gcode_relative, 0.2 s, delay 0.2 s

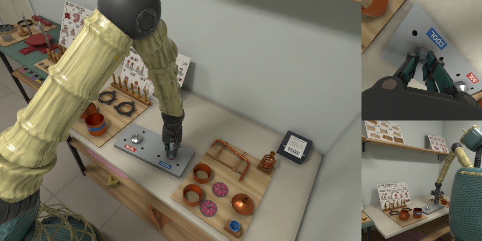R 582 -409 66, 0 1 -100, -44 90 1, 17. Base. Camera 30 -694 913, 63 28 -72, 46 -89 5

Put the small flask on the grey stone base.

G91 G1 X0.0 Y0.0 Z0.0 A0.0 B0.0 C0.0 S36.4
